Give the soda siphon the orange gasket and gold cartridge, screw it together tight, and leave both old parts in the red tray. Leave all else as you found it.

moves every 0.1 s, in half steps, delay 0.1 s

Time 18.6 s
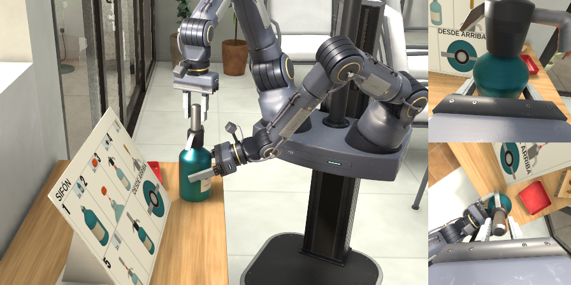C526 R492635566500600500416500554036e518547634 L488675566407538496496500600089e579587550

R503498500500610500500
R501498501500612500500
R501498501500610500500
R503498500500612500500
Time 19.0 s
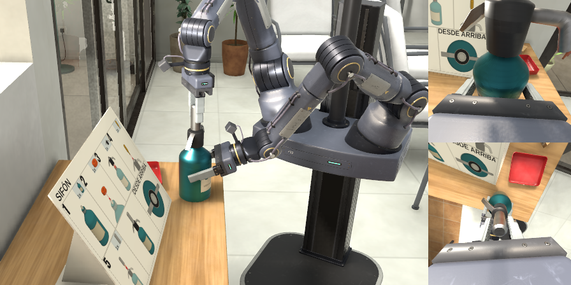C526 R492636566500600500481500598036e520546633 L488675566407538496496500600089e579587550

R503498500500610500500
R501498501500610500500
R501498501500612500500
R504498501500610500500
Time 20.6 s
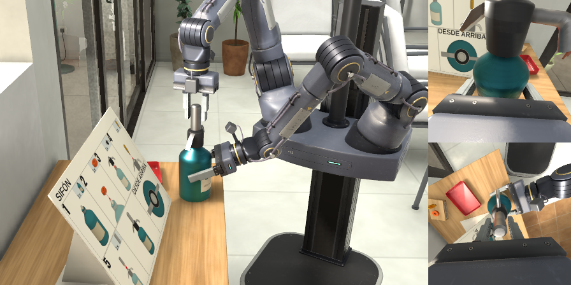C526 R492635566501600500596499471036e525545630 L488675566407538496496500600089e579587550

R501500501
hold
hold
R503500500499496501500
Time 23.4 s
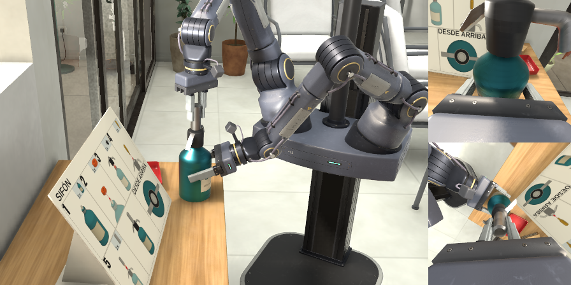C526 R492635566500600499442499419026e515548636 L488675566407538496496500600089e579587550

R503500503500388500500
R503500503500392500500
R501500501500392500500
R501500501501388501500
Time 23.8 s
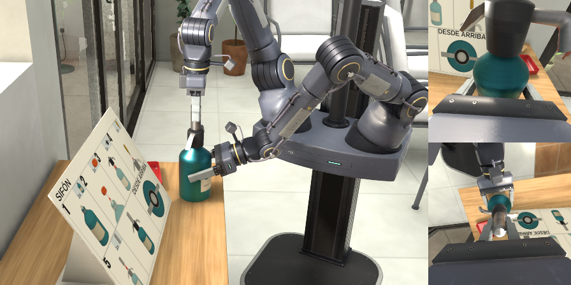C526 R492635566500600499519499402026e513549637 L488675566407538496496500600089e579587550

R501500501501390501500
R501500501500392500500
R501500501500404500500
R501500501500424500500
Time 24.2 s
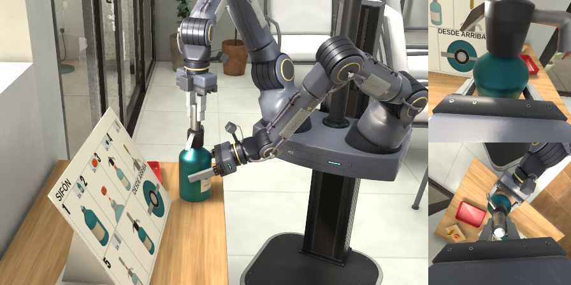C526 R492635566501600500581499441026e511550637 L488675566407538496496500600089e580587550

R501500501500456500500
hold
hold
hold
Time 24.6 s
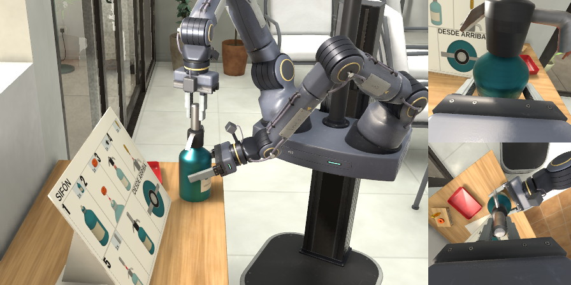C526 R492635566501600500591499458026e511550637 L488675566407538496496500600089e579587550

R503500500500500500510
hold
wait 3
R501498501499502501500
R501498501499516501500
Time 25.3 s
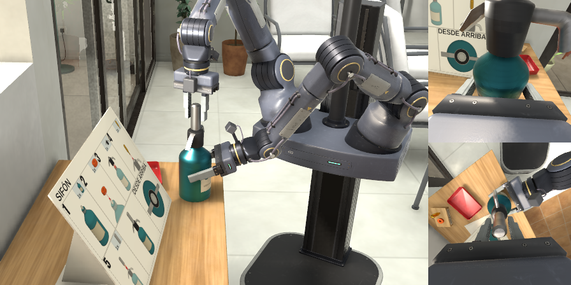C526 R492635566501600500591499458036e511550637 L488675566407538496496500600089e580587550

R501498501500542500500
R503498500500570500500
R503498500500594500500
R503498500500608500500
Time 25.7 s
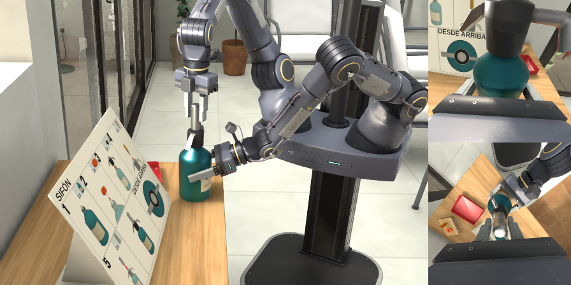C526 R492635566500600499570499428036e512549637 L488675566407538496496500600089e580587550

R503498500500610500500
R503498500500610500500
R501498501500610500500
R501498501501612499500
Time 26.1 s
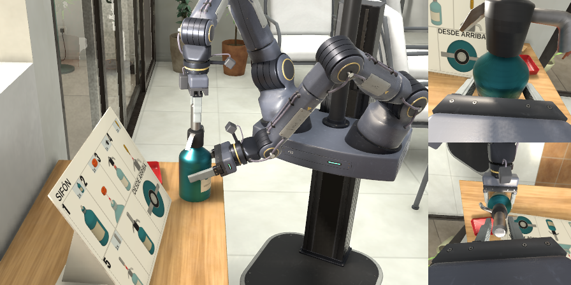C526 R492635566500600500497500400036e514549636 L488675566407538496496500600089e580587550

R501498501501610499500
R504500501500608500500
R504498501500612500500
R503498500500612500500
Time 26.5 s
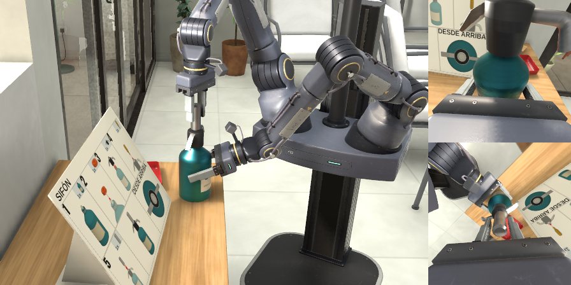C526 R492635566500600500426500432036e515548635 L488675566407538496496500600089e580587550

R501498501500612500500
R501500501500610500500
R501498501500610500500
R503498500501610499500
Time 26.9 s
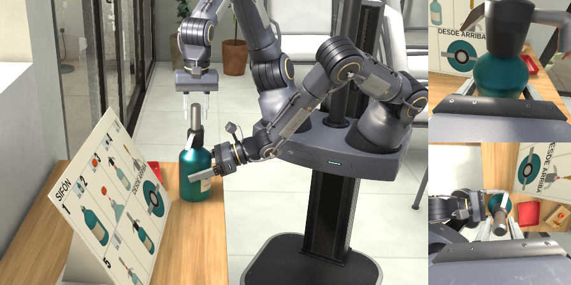C526 R492635566500600499400500507036e517547635 L488675566407538496496500600089e580587550

R503498500501610499500
R501500501500608500500
R501498501500612500500
R504498501500610500500
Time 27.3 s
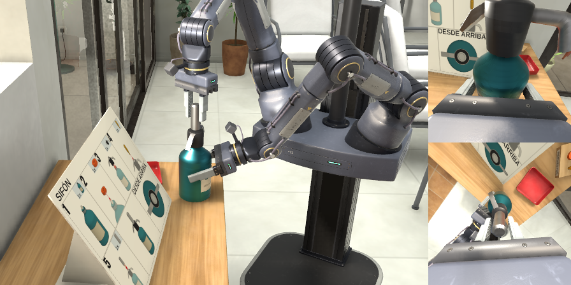C526 R492635566500600500436500577036e518547634 L488675566407538496496500600089e579587550

R503498500500610500500
R501500501500610500500
R501498501500610500500
R504498501500608500500
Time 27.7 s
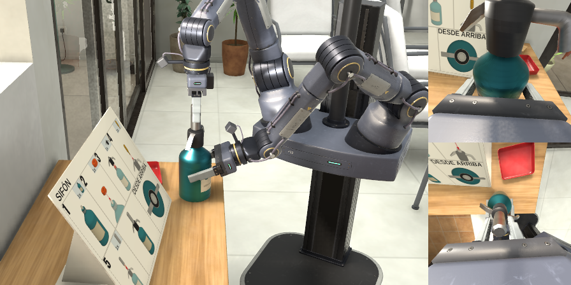C526 R492635566500600500511500599036e520546633 L488675566407538496496500600089e579587550

R503498500500608500500
R503498500500610500500
R501498501500610500500
R501498501500612500500
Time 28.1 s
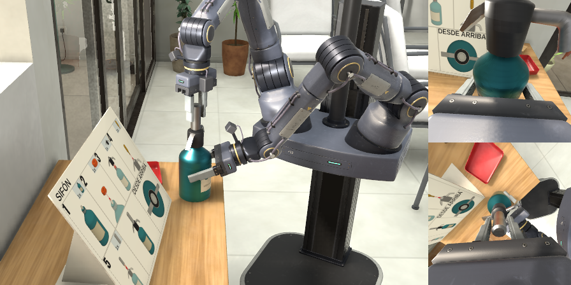C526 R492635566500600500579500561036e522546632 L488675566407538496496500600089e579587550

R501500501500610500500
R503498500500600500500
R503498500500586500500
R503498500500558500500
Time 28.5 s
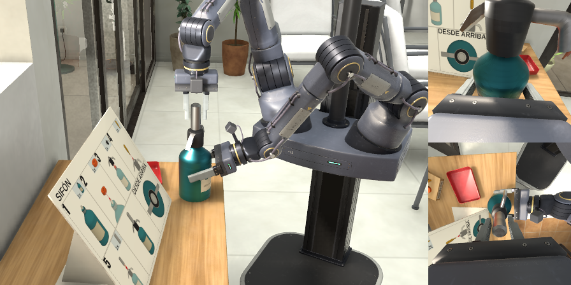C526 R492635566500600500600500490036e524545630 L488675566407538496496500600089e579587550

R501500501500528500500
hold
R503498503
hold
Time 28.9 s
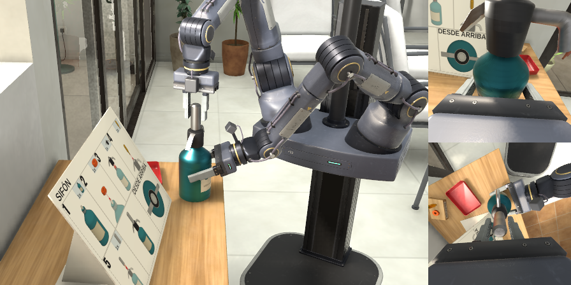C526 R492635566500600500596499471036e525545630 L488675566407538496496500600089e579587550

R501498501500500500479
hold
hold
hold
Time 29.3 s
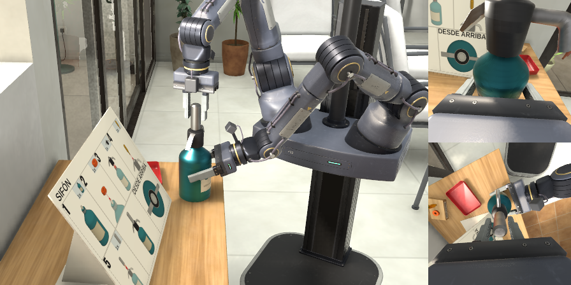C526 R492635566501600500596499471036e525545630 L488675566407538496496500600089e579587550

hold
hold
R503498500500484500500
R503498500500458500500
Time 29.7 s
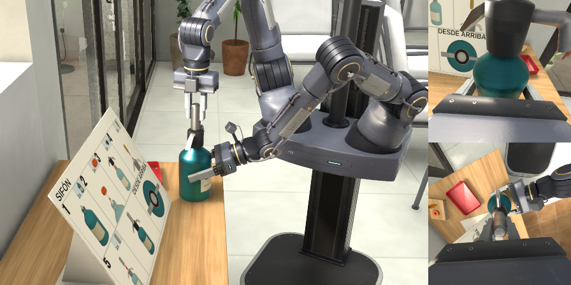C526 R492635566501600500596499472027e524545630 L488675566407538496496500600089e579587550

R503498500500430500500
R503498503500406500500
R503498503499394501500
R503498500499390501500
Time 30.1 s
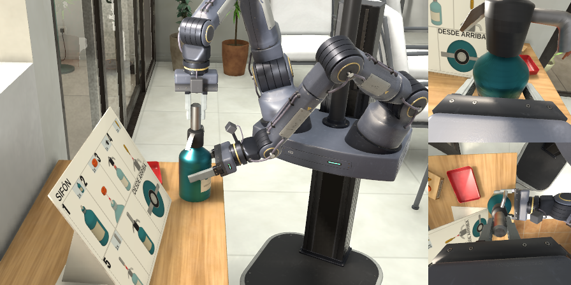C526 R492635566500600500596500527027e523545631 L488675566407538496496500600089e579587550

R503498500500390500500
R503498500500390500500
R504498501499390501500
R504496501499390501500
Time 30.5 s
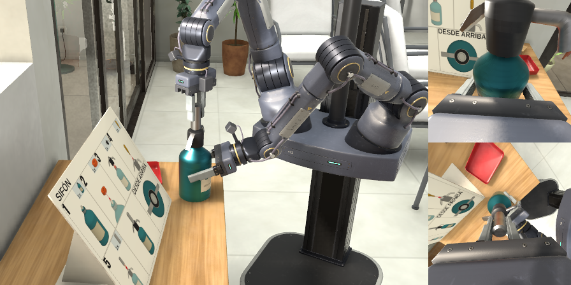C526 R492635566500600500548500588027e521546632 L488675566407537496496500600089e579587550

R503496500500388500500
R501496501499388499500
R503496500499390499500
R504496501500388500500
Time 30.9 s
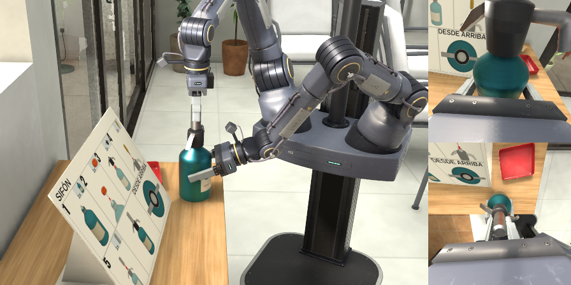C526 R492635566500600500470500595027e519547633 L488675566407538496496501600089e579586550

R504496501500390500500
R504496501499390499500
R504496501499390499500
R504496501500390500500
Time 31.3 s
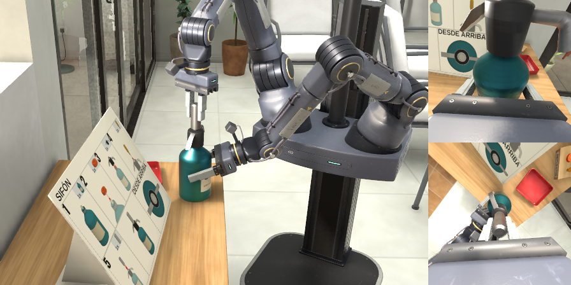C526 R492635566500600500410500544027e517547634 L488675566407537496496501600089e579587550

R504496501500392500500
R501496501501390499500
R501496501501390499500
R501496501500390500500
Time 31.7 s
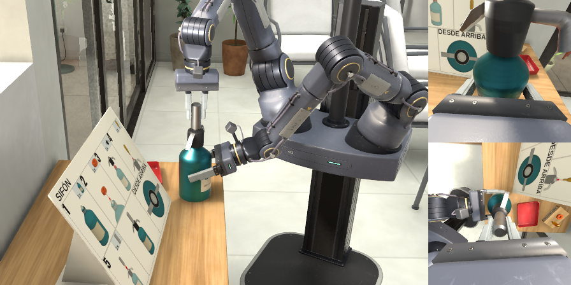C526 R492634566500600500406500465027e516548635 L488675566407538496496500600089e579587550

R503498503500390500500
R503498503500390500500
R503498500500388500500
R501496501500388500500
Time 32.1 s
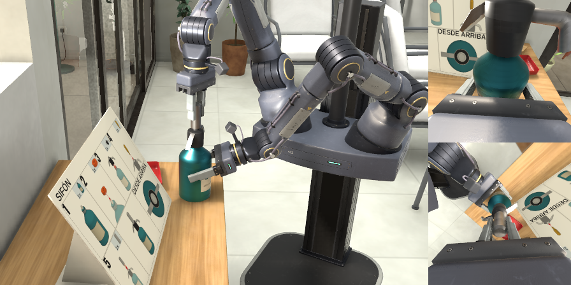C526 R492634566500600500459500409027e514549636 L488675566407538496496500600089e580587550

R501498501500390500500
R503498500499392501500
R504498501499390501500
R503496500500390500500
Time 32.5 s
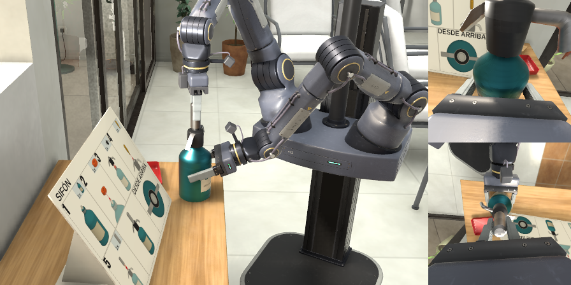C526 R492634566500600500538500407027e513549637 L488675566407538496496500600089e580587550

R503496500500398500500
R503498500500414500500
R503498503499442501500
R501498501500472500500
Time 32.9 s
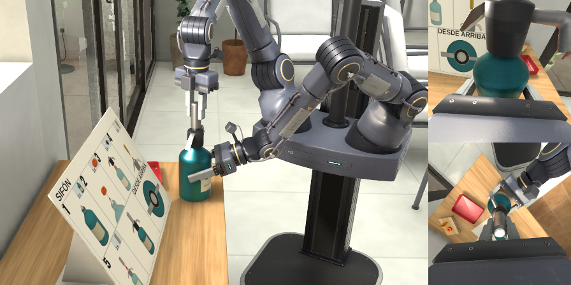C526 R492634566500600500588500452027e511550638 L488675566407538496496500600089e580587550

hold
R503498500500500500500
hold
R501490501
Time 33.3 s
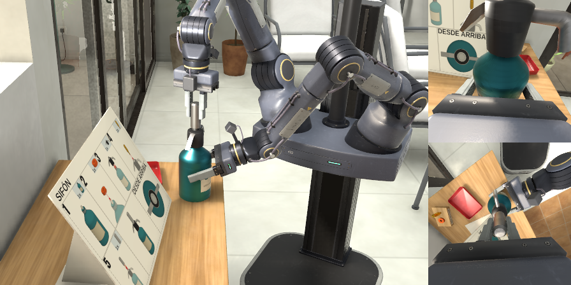C526 R492634566500600500591500458027e511550638 L488675566407538496496500600089e580587550

R501476501
R503454500
R504432501
R504426496500502500500
